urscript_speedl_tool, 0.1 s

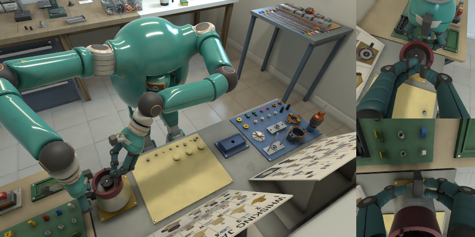R -279 648 271, -1 100 1, -47 -1 88, 30, tips 0 -24 129, 12 23 131, -12 23 131. L -184 568 323, -48 76 -43, -67 -1 74, 0, tips 0 5 145, 12 -3 146, -12 -4 146. Base. Camera 709, 1 72 69, 100 -1 0

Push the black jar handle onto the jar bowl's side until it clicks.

speedl(in_tool([0.000, -0.014, 0.000, 0.00, 0.00, 0.00]), a=5) # right
rq_move(195) # right
set_thumb([0.000, 0.000, 0.000]) # right
set_index([0.000, 0.000, 0.000]) # right
set_middle([0.000, 0.000, 0.000]) # right
speedl(in_tool([0.000, 0.000, 0.000, 0.00, 0.00, 0.00]), a=5) # left
rq_move(255) # left
set_thumb([0.000, 0.000, 0.000]) # left
set_index([0.000, 0.000, 0.000]) # left
set_middle([0.000, 0.000, 0.000]) # left
set_base([0.000, 0.000, 0.00])
